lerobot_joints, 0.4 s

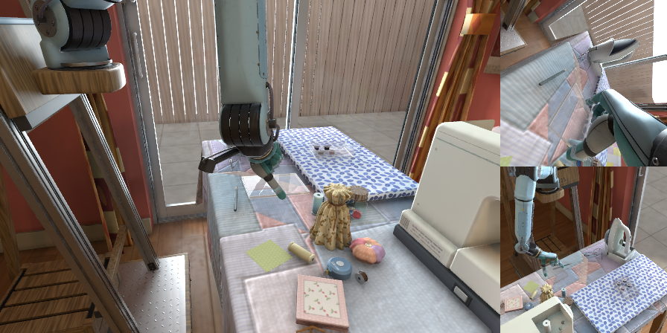R joints 37 56 -11 116 -104 -57 -35, 622 -286 97, 51 -1 -86, 0 100 0, 63, tips 14 -5 124, 15 103 125, 6 44 67, -10 41 60, -22 41 54. Torso joints 740. Camera 437 -851 431, 20 87 -44, 98 -21 1
{"j1.pos": 36.8, "j2.pos": 56.0, "j3.pos": -10.7, "j4.pos": 115.5, "j5.pos": -103.6, "j6.pos": -56.7, "j7.pos": -35.5, "grip.pos": 66, "thumb_x.pos": 13.7, "thumb_y.pos": -4.7, "thumb_z.pos": 124.2, "index_x.pos": 15.0, "index_y.pos": 103.1, "index_z.pos": 124.6, "middle_x.pos": 6.1, "middle_y.pos": 44.1, "middle_z.pos": 67.5, "ring_x.pos": -9.7, "ring_y.pos": 41.4, "ring_z.pos": 59.6, "little_x.pos": -21.5, "little_y.pos": 40.7, "little_z.pos": 54.2, "t1.pos": 740.5}

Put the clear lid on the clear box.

{"j1.pos": 28.7, "j2.pos": 54.8, "j3.pos": -4.8, "j4.pos": 114.4, "j5.pos": -93.8, "j6.pos": -51.1, "j7.pos": -30.4, "grip.pos": 50, "thumb_x.pos": 13.3, "thumb_y.pos": 1.2, "thumb_z.pos": 125.2, "index_x.pos": 15.0, "index_y.pos": 98.1, "index_z.pos": 126.6, "middle_x.pos": 6.1, "middle_y.pos": 44.1, "middle_z.pos": 67.9, "ring_x.pos": -9.8, "ring_y.pos": 41.6, "ring_z.pos": 59.3, "little_x.pos": -20.9, "little_y.pos": 39.8, "little_z.pos": 54.8, "t1.pos": 740.4}
